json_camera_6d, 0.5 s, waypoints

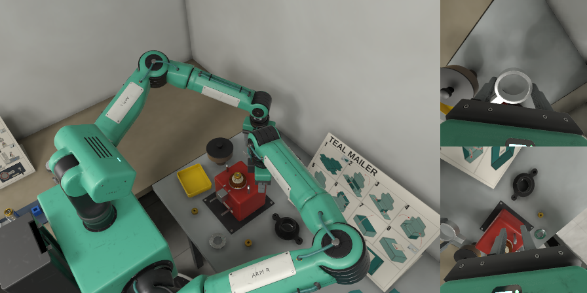R 131 119 1141, 5 65 76, -6 76 -65, 31. L 145 -6 1369, 5 65 76, 95 21 -23, 75. Base. Camera 1142, -5 -65 -76
{"right": {"position": [0.131, 0.119, 1.141], "rotation": [0.997, 0.017, -0.078, -0.063, 0.760, -0.647], "gripper": 0.031}, "left": {"position": [0.145, -0.006, 1.369], "rotation": [0.309, -0.731, 0.608, 0.950, 0.206, -0.235], "gripper": 0.075}, "base": [0.000, 0.000, 0.000]}

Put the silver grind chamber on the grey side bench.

{"right": {"position": [0.063, 0.079, 1.169], "rotation": [0.927, 0.250, -0.278, -0.370, 0.717, -0.590], "gripper": 0.031}, "left": {"position": [0.156, 0.033, 1.439], "rotation": [0.310, -0.735, 0.603, 0.949, 0.205, -0.238], "gripper": 0.065}, "base": [0.000, 0.000, 0.000]}
